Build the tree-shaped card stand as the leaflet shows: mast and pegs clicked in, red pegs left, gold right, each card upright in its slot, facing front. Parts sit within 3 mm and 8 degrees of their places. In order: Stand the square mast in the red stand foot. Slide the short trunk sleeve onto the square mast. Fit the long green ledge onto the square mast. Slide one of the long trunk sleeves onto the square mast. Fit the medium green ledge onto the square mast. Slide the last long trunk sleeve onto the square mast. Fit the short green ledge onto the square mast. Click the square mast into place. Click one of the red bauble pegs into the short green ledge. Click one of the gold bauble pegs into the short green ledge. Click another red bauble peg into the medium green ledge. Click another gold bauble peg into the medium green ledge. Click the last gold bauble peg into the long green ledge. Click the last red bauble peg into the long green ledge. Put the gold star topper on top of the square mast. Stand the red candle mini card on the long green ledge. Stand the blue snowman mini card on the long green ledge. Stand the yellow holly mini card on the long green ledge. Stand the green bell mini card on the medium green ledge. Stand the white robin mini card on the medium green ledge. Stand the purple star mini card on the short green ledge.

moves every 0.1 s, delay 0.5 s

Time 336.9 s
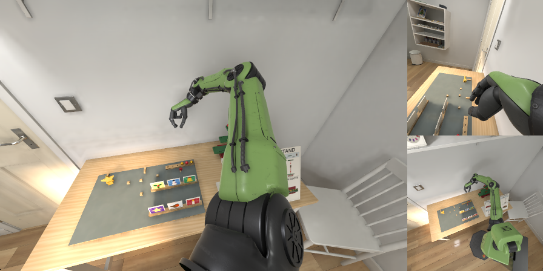C539 R467597388491593465401494509012t515533625i523560625m506561625r490540566e527532346 E440539

hold
R500501500
R500505500e500505500
R500511500e500512500
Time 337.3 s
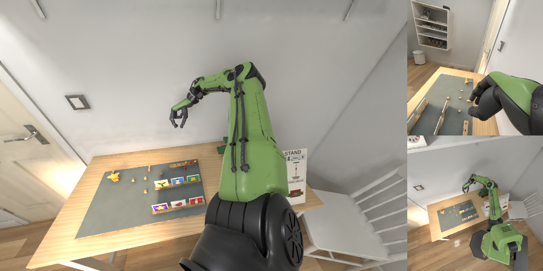C539 R468597389491593465401494509012t515533625i523560625m506561625r490540566e528532346 E440539

R500516500e500517500
R500520500e500519500
R500525500e500521500
R500526500e500523500
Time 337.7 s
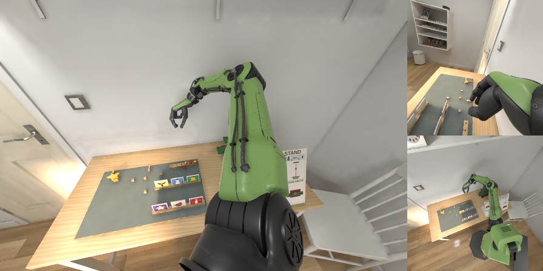C539 R468597389491593466401494509012t515533625i523560625m506561625r490540566e528532346 E440539

R499524500e500523500
R499523500e500522500
R500522500e500522500
R500523500e500522500
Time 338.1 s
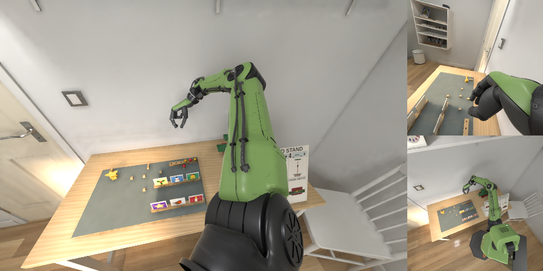C539 R468597389491593465401494509012t515533625i523560625m506561625r490540566e528533346 E440539

R500523500e500522500
R500522500e500522500
R499521500e500522500
R499523500e500522500
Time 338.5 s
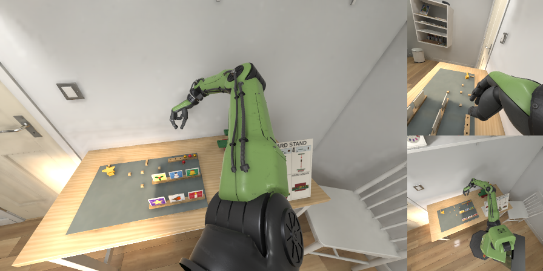C539 R468598388491594466401494510012t515533625i523560625m506561625r490540566e528534346 E440539

R500522500e500522500
R500522500e500522500
R500523501e500522500
R499524500e500523500
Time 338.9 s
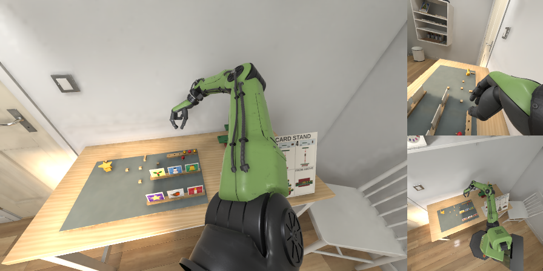C539 R468598388491593466401494509012t515533625i523560625m506561625r490540566e528534346 E440539

R499522500e500522500
R500521500e500522500
R500519500e500521500
R500515500e499518500
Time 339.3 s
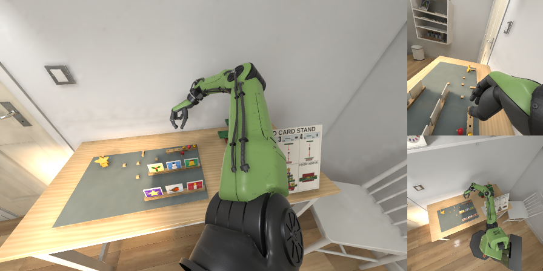C539 R468598388491593466401494509012t515533625i523560625m506561625r490540566e528534346 E440539

R500509500e499512500
R500504500
hold
hold
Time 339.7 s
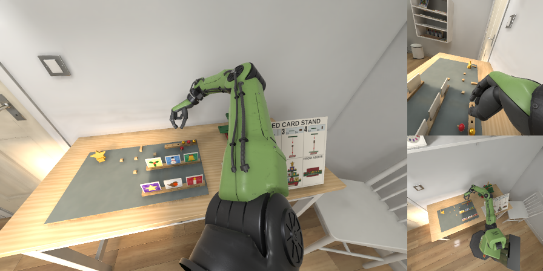C539 R468598389491593466401494509012t515533625i523560625m506561625r490540566e528533346 E440539

hold
hold
hold
Rt499496501i500506502m500497498
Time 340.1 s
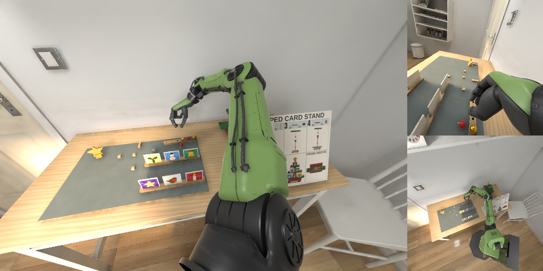C539 R468597389491593465401494509012t515533625i523560625m506561625r490540566e528532346 E440539

Rt499483502i499520503m499487487
Rt500468501i496534501m499482469
Rt501464499i493537497m500486459
Rt501471497i494526496m501496467
Rt500483496i495512496m501500482
Rt500492498
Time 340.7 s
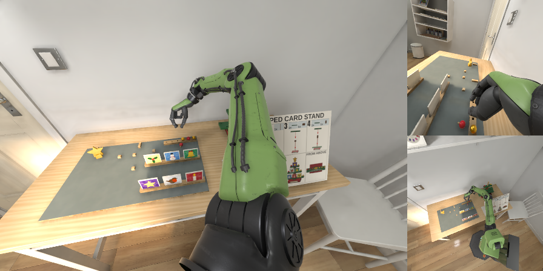C539 R468597389491593465401494509015t515531625i524564626m506559624r490540566e528532346 E440539

Rm500500496
Rm500501497
hold
hold
